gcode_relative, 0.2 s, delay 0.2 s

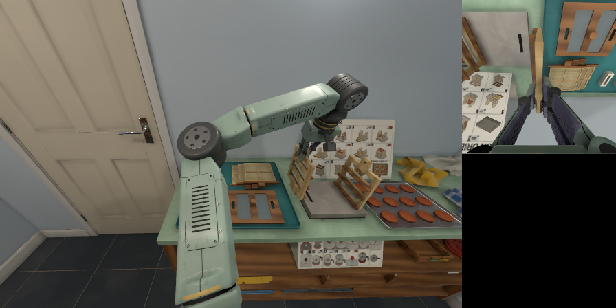R 715 -281 231, 34 0 -94, 1 100 1, 9. Base. Camera 245 -2 542, 84 -2 -55, -2 -100 0

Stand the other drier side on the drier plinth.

G91 G1 X-5.8 Y-15.5 Z-7.1 A-0.2 B0.2 C0.2 S0.5
